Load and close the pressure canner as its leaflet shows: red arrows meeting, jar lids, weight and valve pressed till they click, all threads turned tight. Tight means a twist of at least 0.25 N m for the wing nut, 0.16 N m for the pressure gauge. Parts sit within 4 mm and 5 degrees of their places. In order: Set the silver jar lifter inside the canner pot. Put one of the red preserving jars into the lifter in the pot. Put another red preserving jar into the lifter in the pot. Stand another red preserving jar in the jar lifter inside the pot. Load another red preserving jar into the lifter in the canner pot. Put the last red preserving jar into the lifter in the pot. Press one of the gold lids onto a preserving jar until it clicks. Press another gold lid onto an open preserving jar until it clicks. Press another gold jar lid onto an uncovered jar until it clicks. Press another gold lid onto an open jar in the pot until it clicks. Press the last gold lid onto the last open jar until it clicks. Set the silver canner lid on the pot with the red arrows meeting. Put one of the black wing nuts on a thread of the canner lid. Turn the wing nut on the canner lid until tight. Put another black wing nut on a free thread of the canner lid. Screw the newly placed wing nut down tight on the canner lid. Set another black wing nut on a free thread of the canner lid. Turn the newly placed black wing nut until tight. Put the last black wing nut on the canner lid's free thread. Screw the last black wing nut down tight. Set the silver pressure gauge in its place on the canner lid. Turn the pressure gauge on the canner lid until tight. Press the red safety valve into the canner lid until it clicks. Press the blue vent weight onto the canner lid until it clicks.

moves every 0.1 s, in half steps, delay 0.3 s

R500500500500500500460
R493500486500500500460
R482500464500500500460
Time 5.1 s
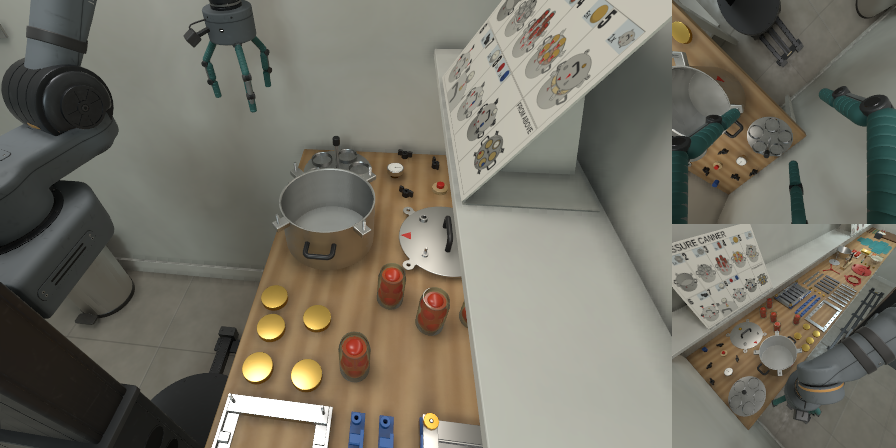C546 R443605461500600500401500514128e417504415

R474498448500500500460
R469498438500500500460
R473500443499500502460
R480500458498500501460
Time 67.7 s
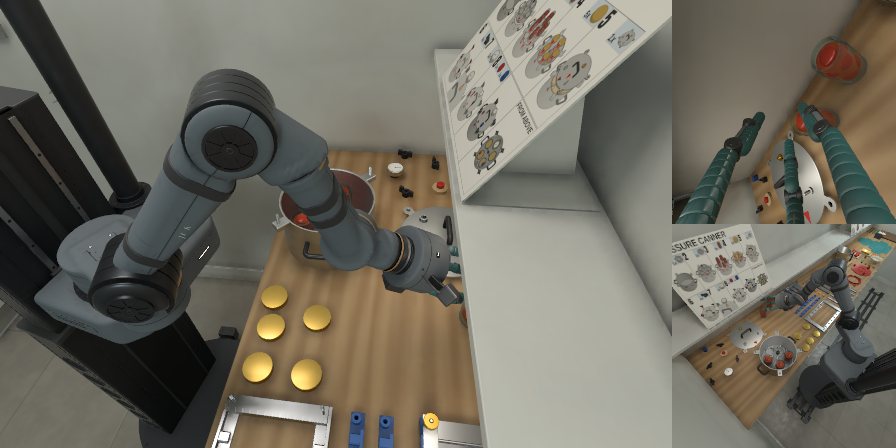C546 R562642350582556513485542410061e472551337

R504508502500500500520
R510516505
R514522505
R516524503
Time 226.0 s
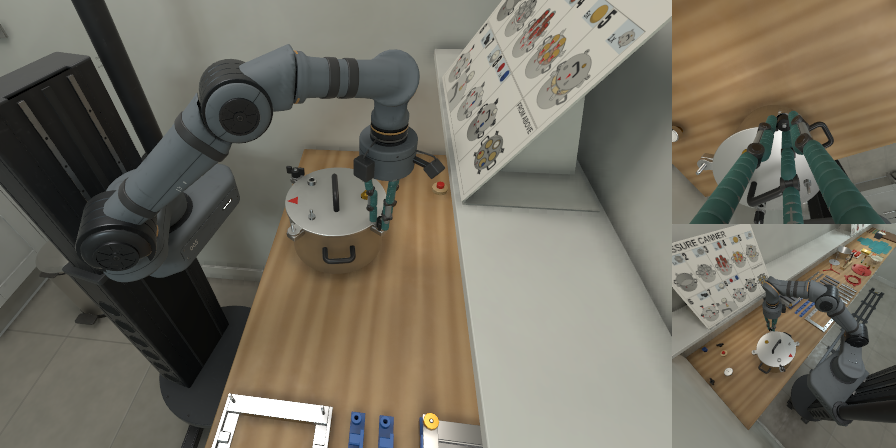C546 R520638388500600501523501403023e463561369

hold
hold
hold
hold
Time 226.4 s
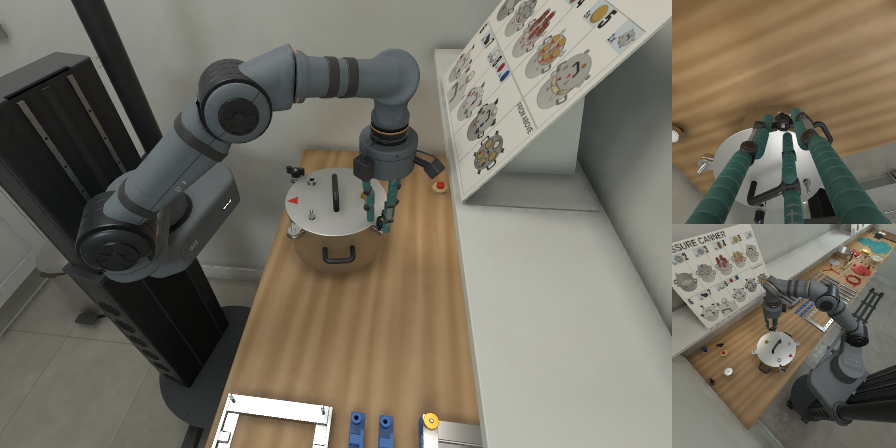C546 R520637387500600501522501402035e463561369

R500474500500500500515
R502448504500496500500
R513432519504478496500
R526430534509454493500
R537444549513434487500
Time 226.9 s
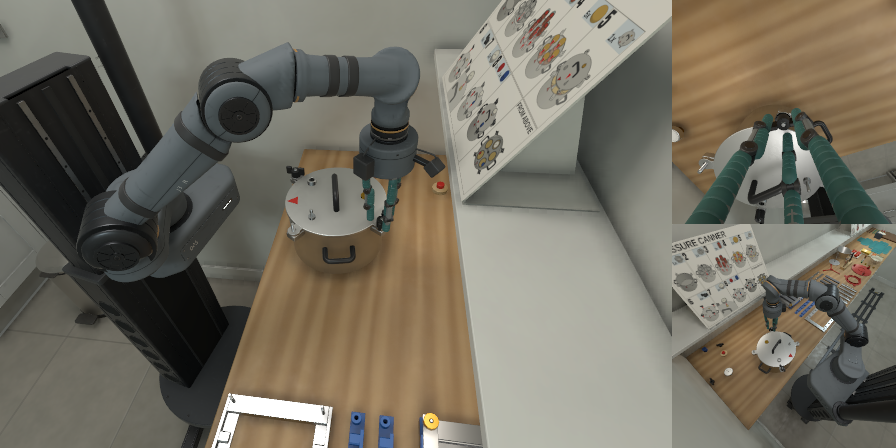C546 R520635387500600501522500402037e463560369

R542464561515420483500
R545484569515416479500e519512511
R545502577514418473500e515524513
R544524585508420466500e507526520
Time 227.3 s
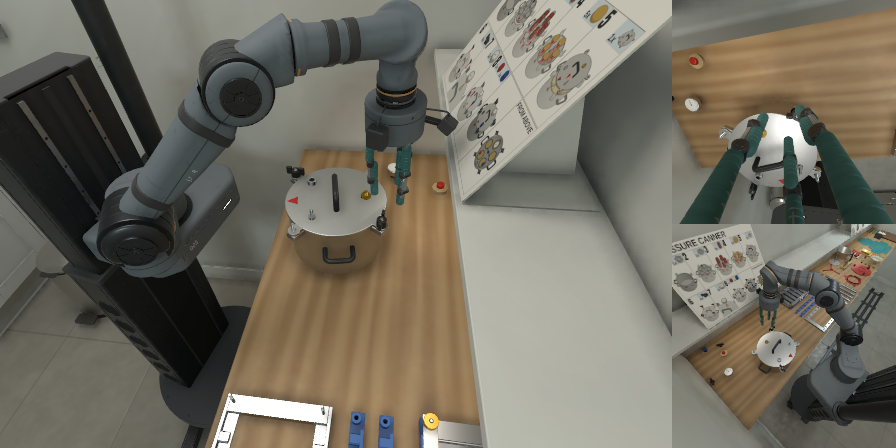C546 R525621394505600508552504414050e466555371

R546544593503424462500
R548564595495434458500
R552576590491448453500
R557582582491458453500
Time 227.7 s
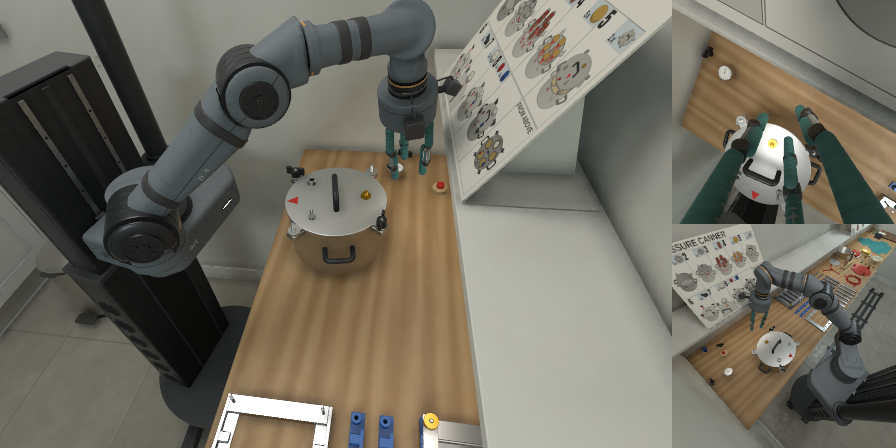C546 R536622413516596523595492469050e470561377

R565580575491468455500
R580580564493472459500e516580535
R591576554494472464500e532588528
R594568538496476468500
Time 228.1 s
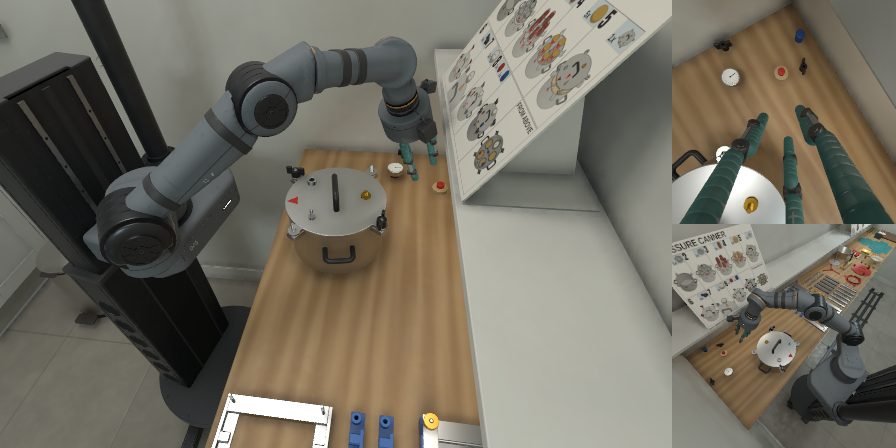C546 R546636430534591526593464505050e470569383

R590560526498480472500
R579550519498484476500
R565538514499488478500
R547528511499492482500
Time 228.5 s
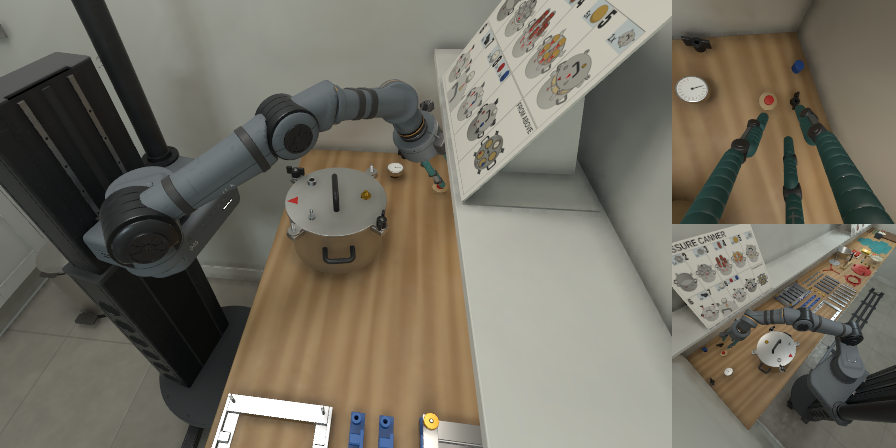C546 R567654443552580530576441528050e480590392

R532520506501496488500
R516510505500498494500
hold
hold
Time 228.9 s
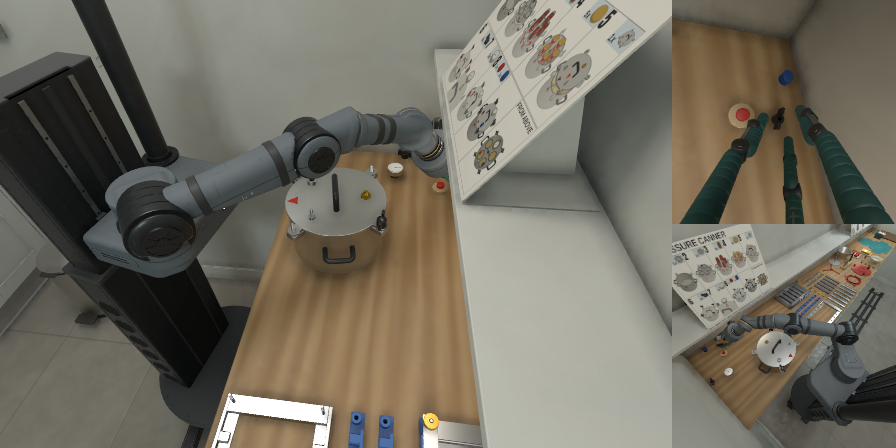C546 R580662446559573534564432535050e486599393

hold
hold
R504514502
R510526505
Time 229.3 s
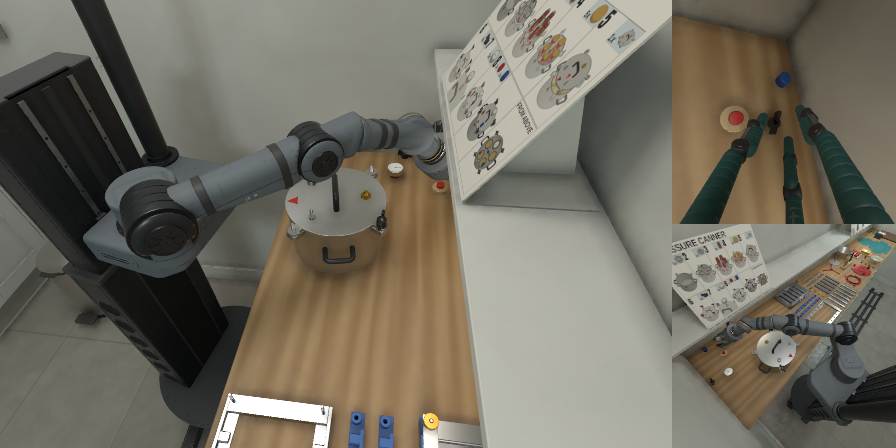C546 R581662446560572534563431535050e486599394

R512532505
R512528505
R510524505
R508516505
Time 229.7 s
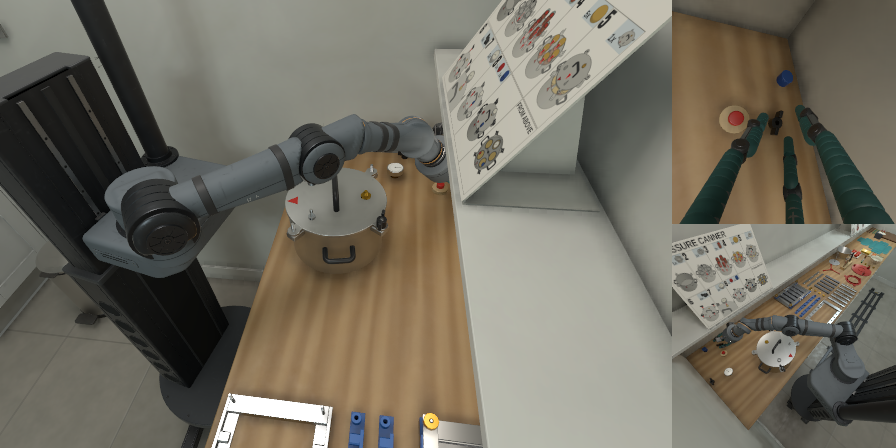C546 R582665447560572534563431536050e487601394

R504508500500500498500
hold
hold
R500500502
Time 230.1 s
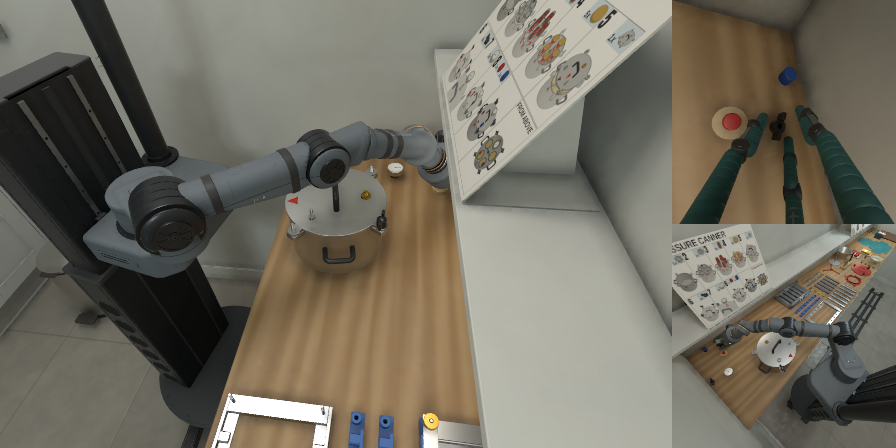C546 R585671448560572534563431535050e489605396

R500502502500500500470
R500504502
R502504500
hold
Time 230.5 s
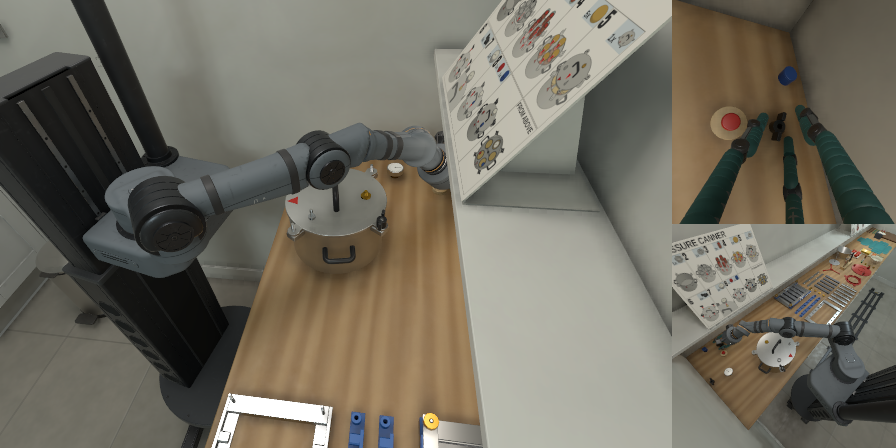C546 R585671448561572534562430535050e489605396

hold
hold
hold
hold
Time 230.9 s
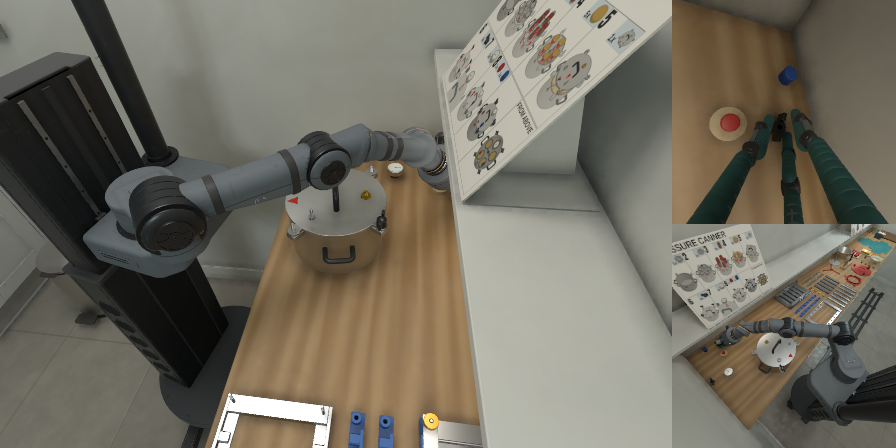C546 R585672448561572534562430535027e490606396

R500478500
R496452502500500500505
R469436508500494500500
R441434516500488500500
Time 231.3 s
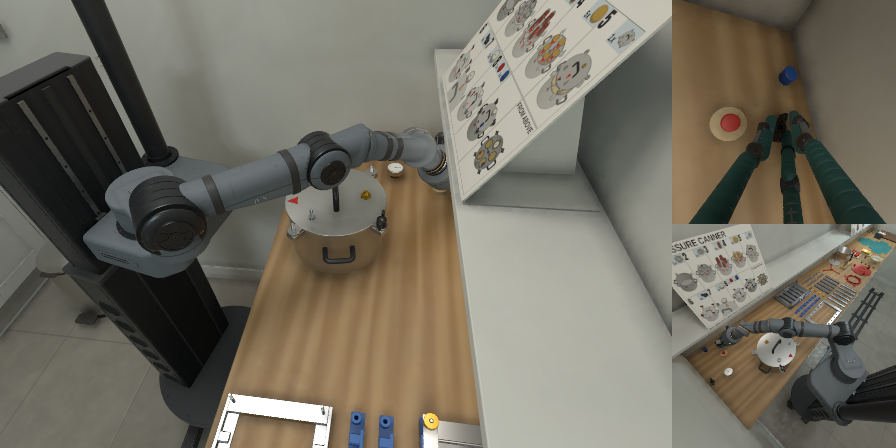C546 R585671448561572534562430535025e489605396

R416432522500482500500
R404434526500478502500e439450484
R400434527500474504500
R404430526500468504500
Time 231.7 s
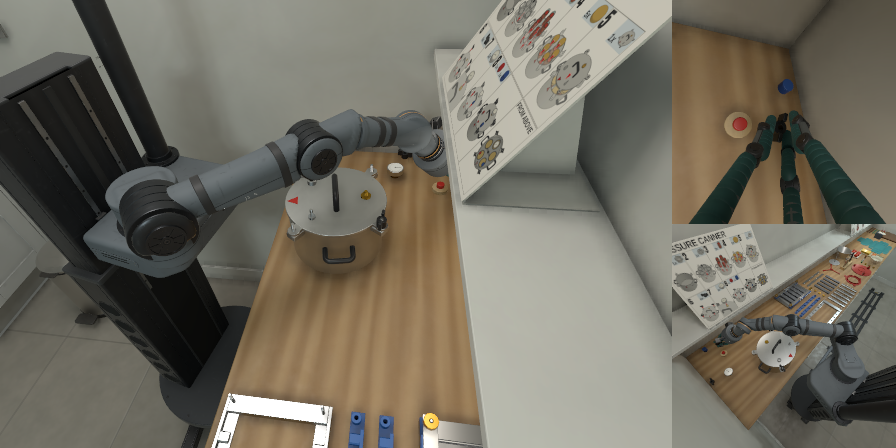C546 R576657451560571538559429539025e480594393

R413428510498462504500
R424426493500456504500
R434434471502452504500
R439448452502452502500
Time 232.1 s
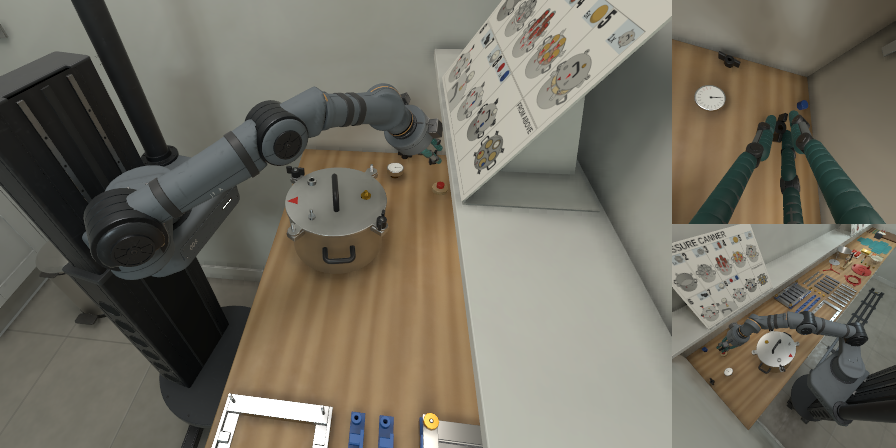C546 R555642456550572548550430551025e467582388

R438468440502454502500
R434482435502458502500e492488447
R440496442502466502500e491498457
R447502454502472502500
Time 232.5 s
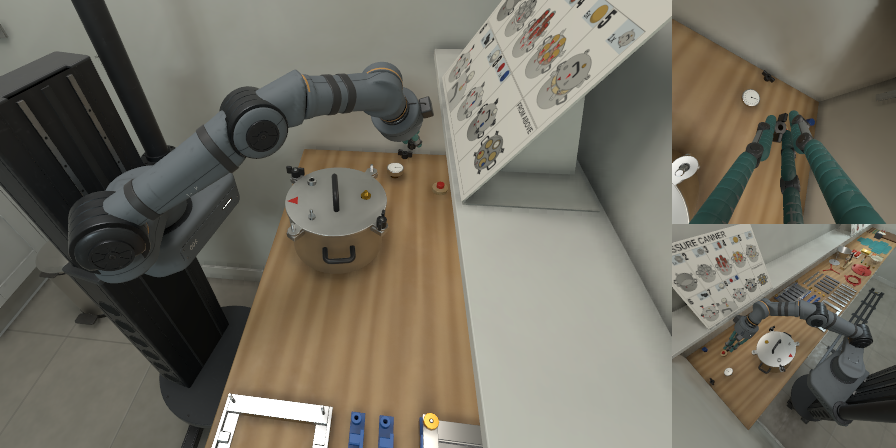C546 R540629448531572562531431565025e463574377

R460504467500480502500
R473504478500486502500
R487504489500492502500
R496502496
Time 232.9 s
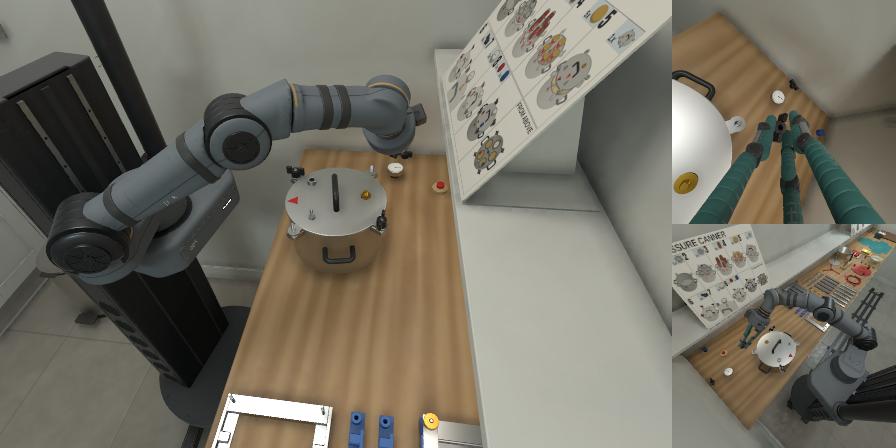C546 R528628437516571568515430570025e460573369

hold
hold
hold
hold
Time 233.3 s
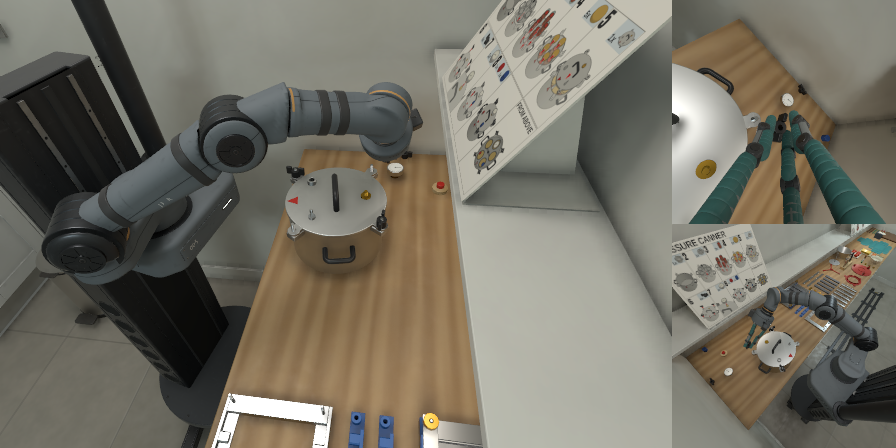C546 R525628435512572569512430570025e460573368

R500500500
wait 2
R486502499
R474506500
R466506500
R468504500
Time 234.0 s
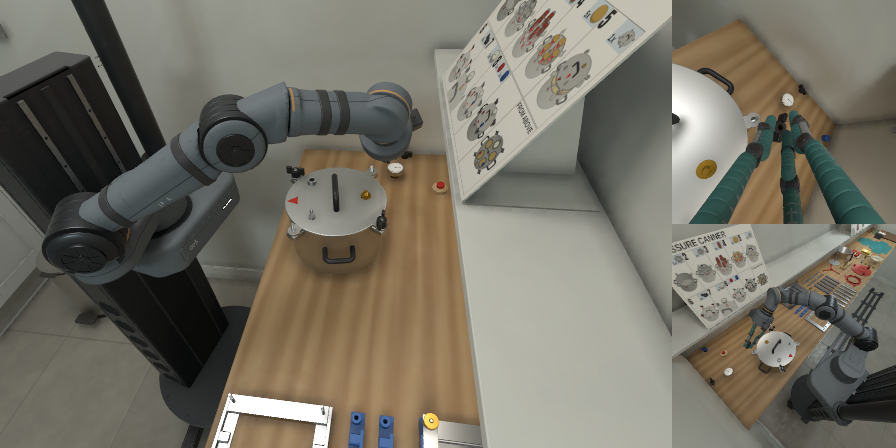C546 R525628435512572569512430571025e460573368

R478506501
R488510501
R494508500
hold
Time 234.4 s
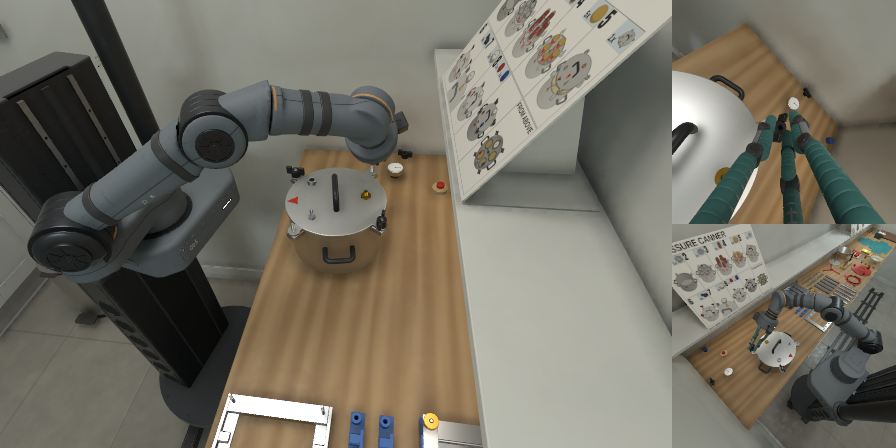C546 R518630435512571569512430570025e453571368

hold
hold
hold
hold
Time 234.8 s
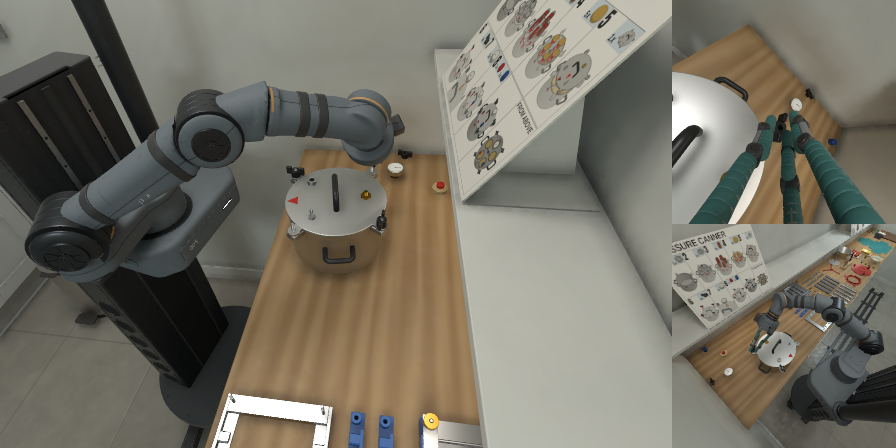C546 R517631435512572569512430571025e452571369

R500504500
R502506500
R500506500
R500504500
R500506500498500498500
R500508500
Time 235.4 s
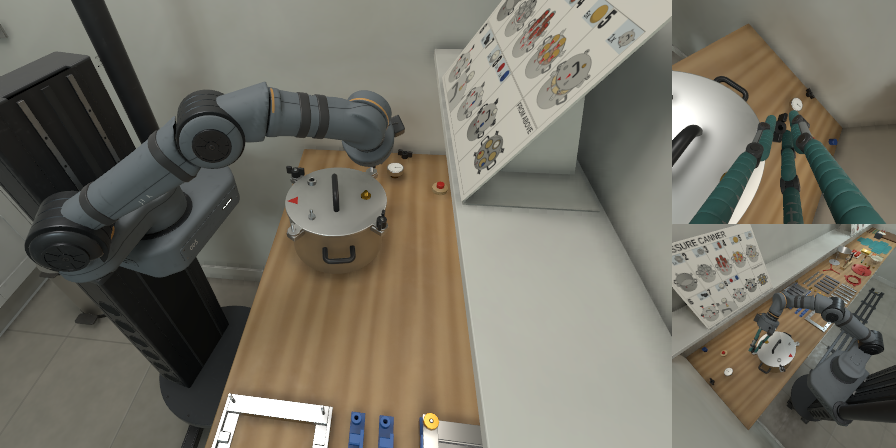C546 R517632435512572569512430571025e452571369

R500510498500500500500
R500510500
R502510500
R500510500
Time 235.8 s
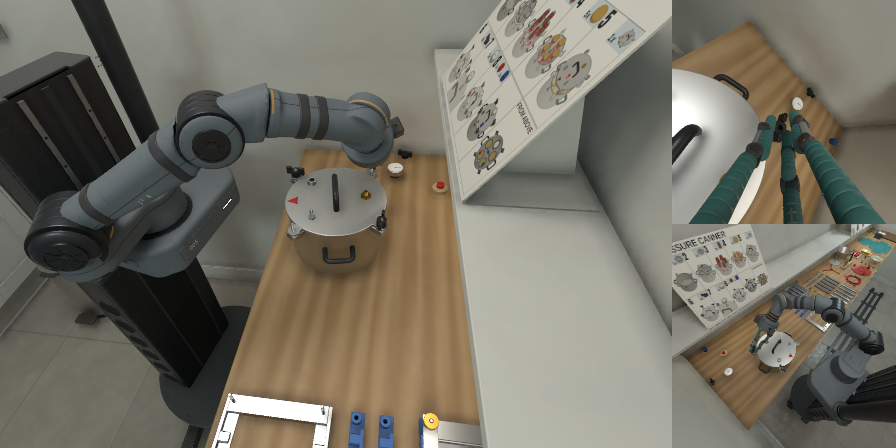C546 R517633435512572568512431571025e452572369

R500508500
hold
hold
R502502498500500500512
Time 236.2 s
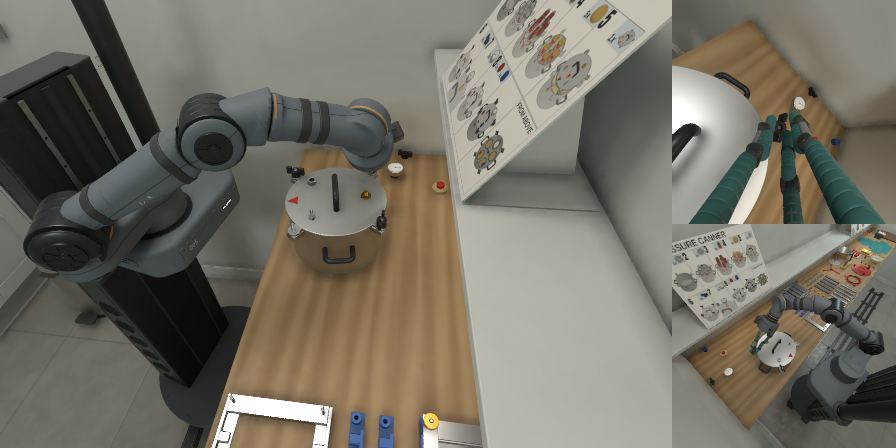C546 R517635435512572569512430571025e452573369

R502500498
hold
R498498500
R498498500
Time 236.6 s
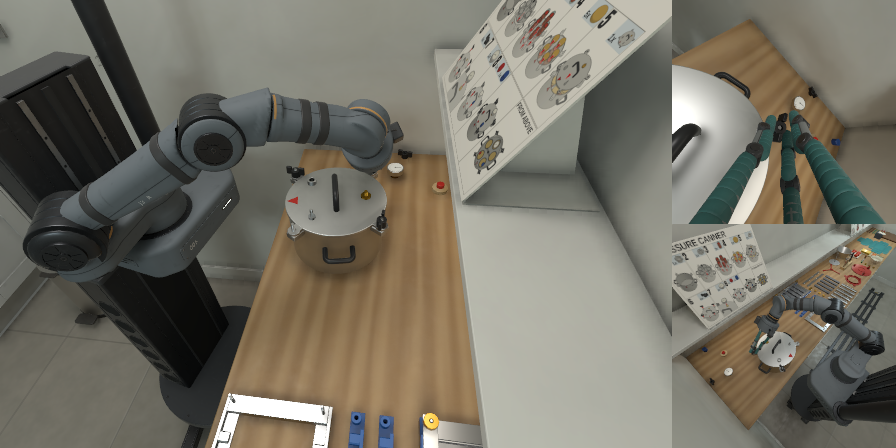C546 R517635435512572569512430571026e452573369

hold
hold
hold
hold
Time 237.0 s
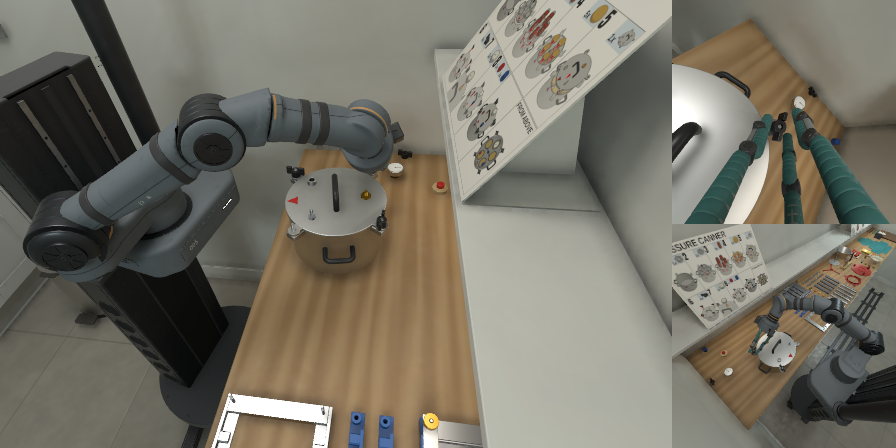C546 R517635435512572569512430571037e452573369

R499476492500500500518
R499452486498502502500
R499454484485508509500
R503470490473514516500
R506490498463522520500e528478536
R508502505456528521500
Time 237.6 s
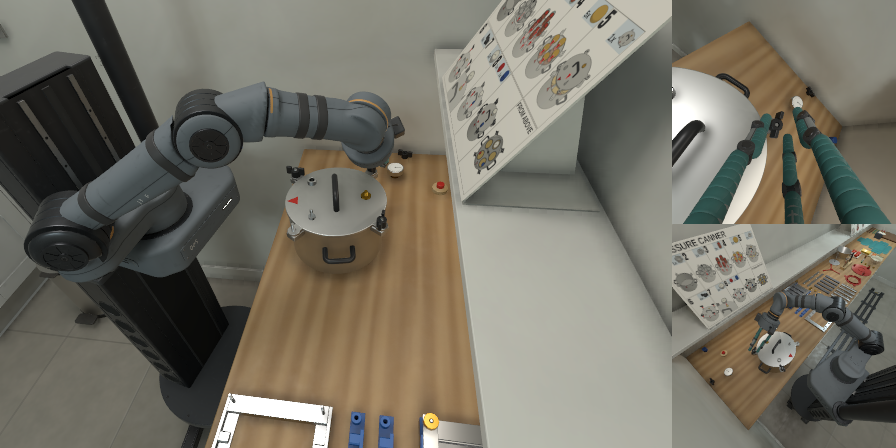C546 R517630433512572568513431571043e452570368

R505508508454530521500
R503510508455530519500
R499512508457530515500
R497508508463526512500
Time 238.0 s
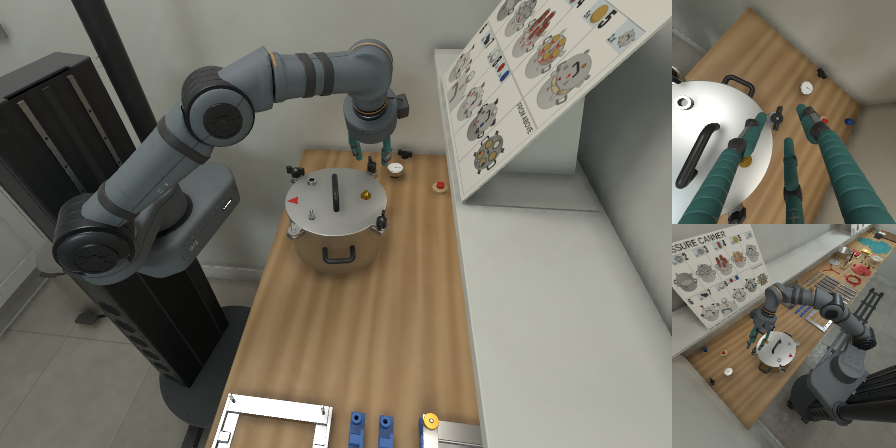C546 R518626432510588546533453582055e457564374

R496506506469522510500
R496508504473518508500
R496506504480512507500
R496504504486508503500
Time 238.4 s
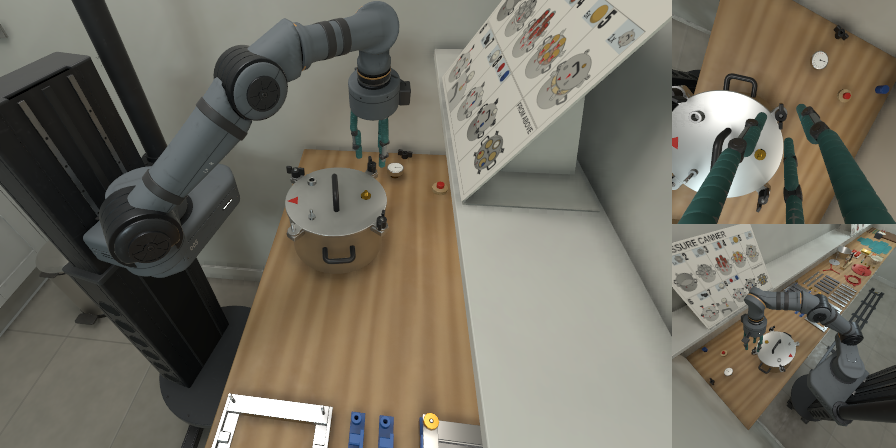C546 R518628433504599513557487581055e468563391

hold
R498500498498502500500
hold
hold
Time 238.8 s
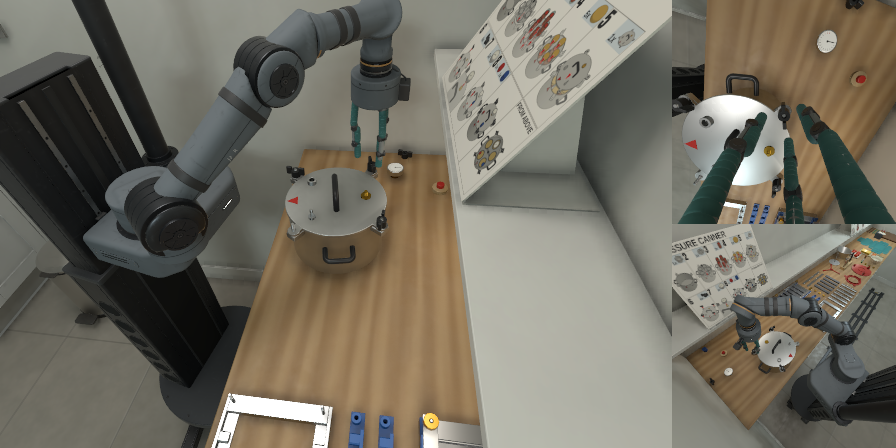C546 R517629434501600500564500577055e471563398

R500500502
hold
hold
hold
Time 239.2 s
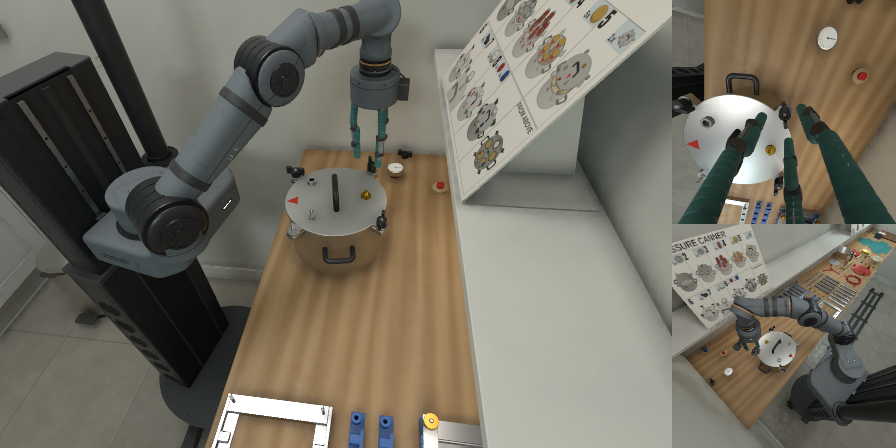C546 R517629434500600500565500576055e471563398

R516504529
R526510556
R518520553500498502500
R504524532
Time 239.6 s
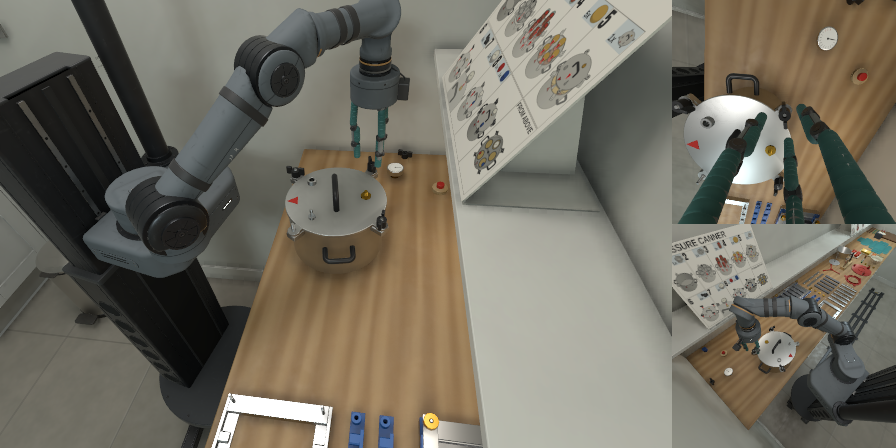C546 R517629435501600500565500576055e471563398

R497524512
R496524500
R495518480e489512479
R490508463
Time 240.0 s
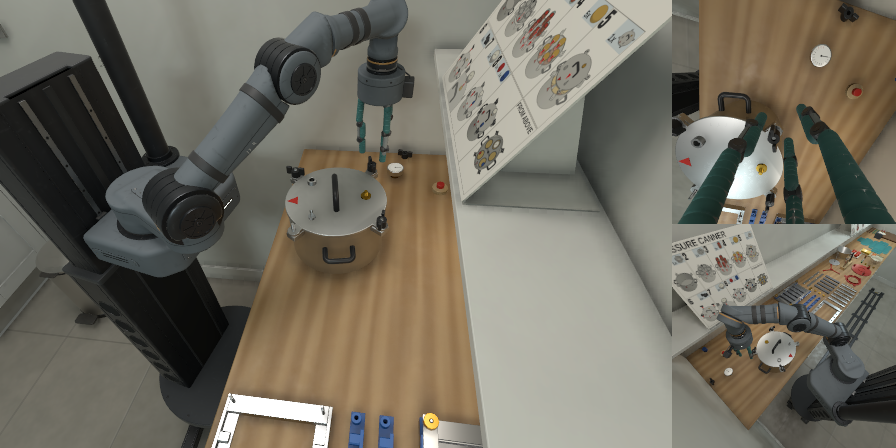C546 R520634444499600500564501577055e477568406

R476500462
R462498475
R454500497
R453500513
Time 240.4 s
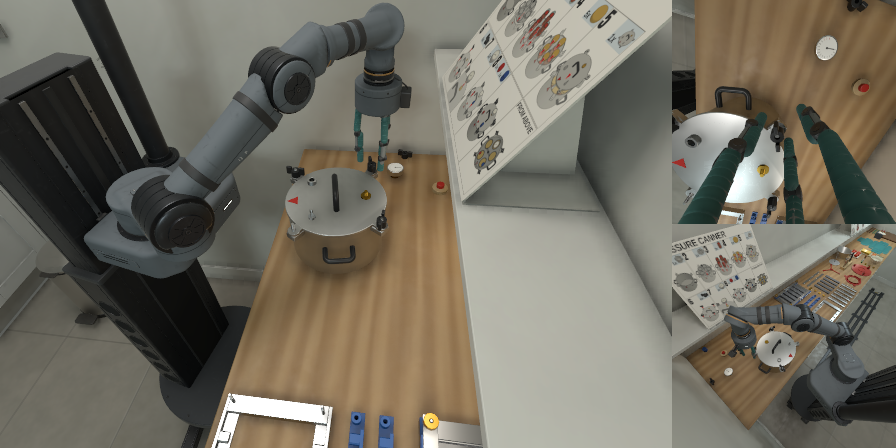C546 R518637438500600500564500577054e473568401

R466500532
R483500543
R505500548
R523500544
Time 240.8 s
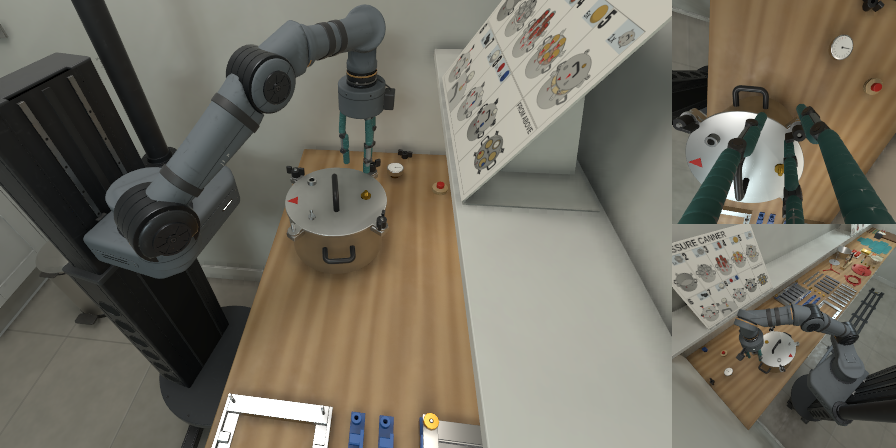C546 R509637440500600500564500577055e466567400

R538500527
R548500507
R547500485
R538500469500500498500
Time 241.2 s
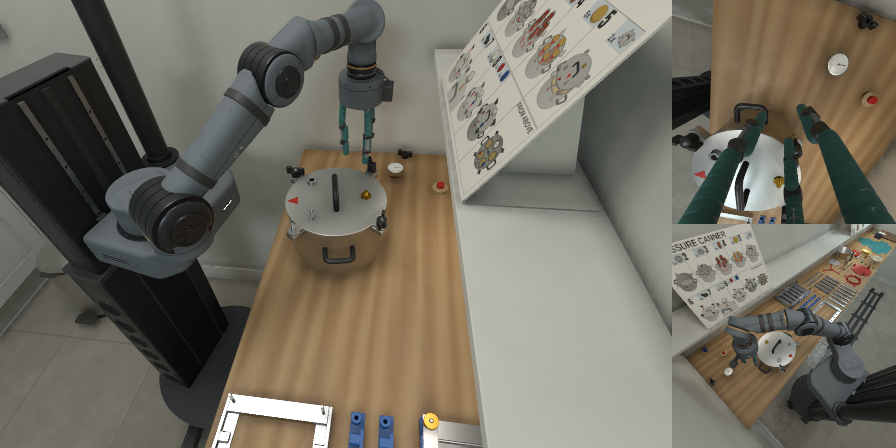C546 R513637449499600500564501577055e472569408

R519500457
R499500454
R479500458
R460498469
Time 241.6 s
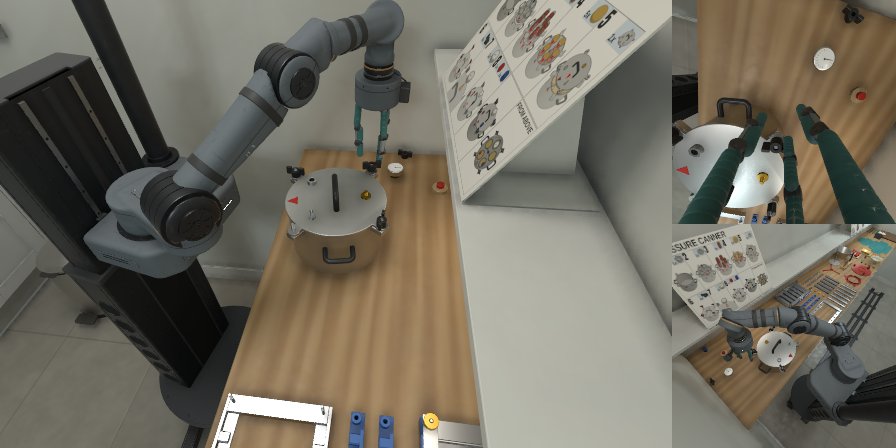C546 R520637445499600500565501576053e476569407

R443498490e461498485
R447498514
R462502532
R479504543
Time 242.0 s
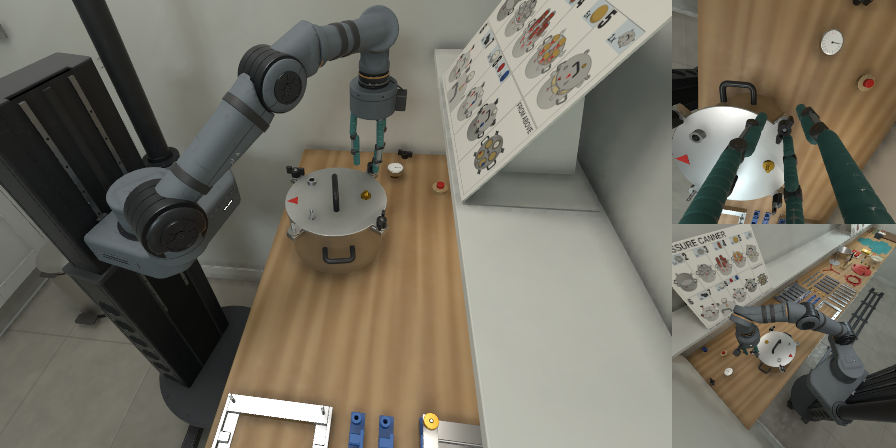C546 R513637437501600500564499577054e469567399

R499502548
R517500545
R536500530
R545500513
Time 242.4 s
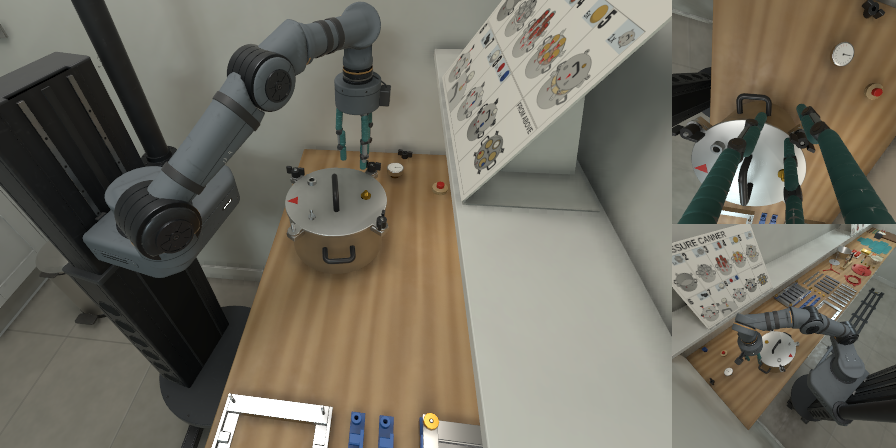C546 R509637444500600499565500576055e467567402

R547500491
R540500473
R523500457
R503500452
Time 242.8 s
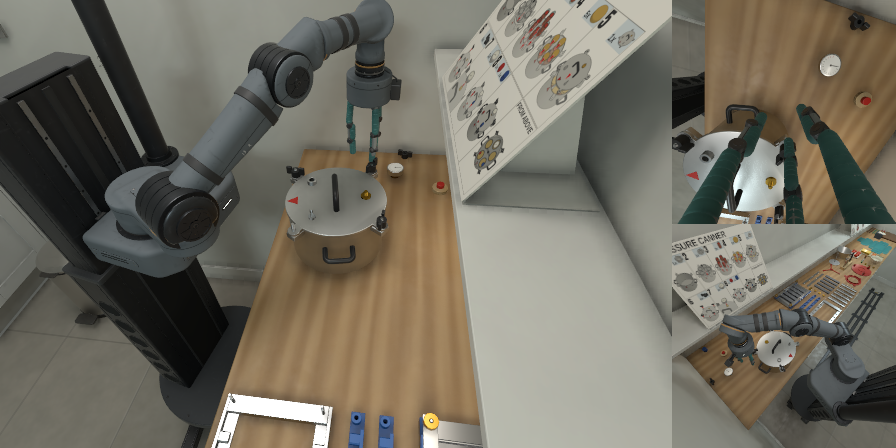C546 R516637449499600499565501576054e474569408

R481500457
R464498468
R445498488
R445498508
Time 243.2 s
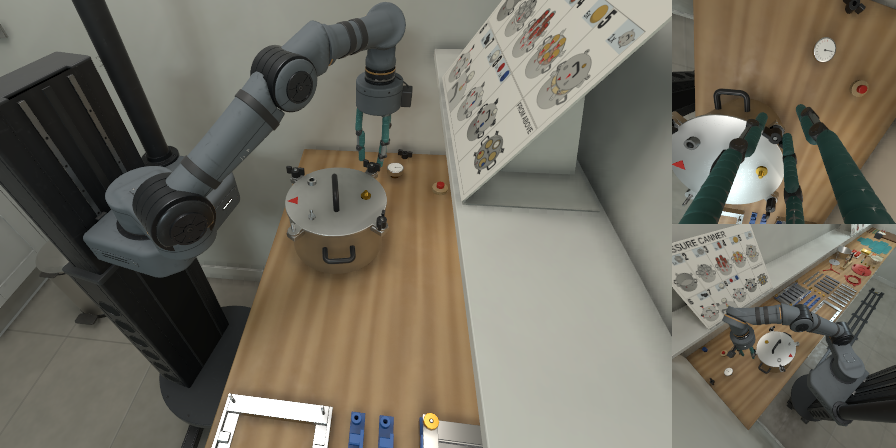C546 R520637439501600500564499577053e474568401

R460500527
R477502541e496510526
R495502548
R513500547
